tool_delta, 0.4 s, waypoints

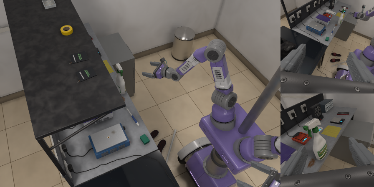R 60 1198 1119, -79 33 51, 52 -6 85, 94. L 415 926 320, -62 49 61, 71 1 71, 94. Camera 1497, 0 80 61, 100 -1 0

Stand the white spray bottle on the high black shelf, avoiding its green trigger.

R462435556467504513500 L500500500500500500500
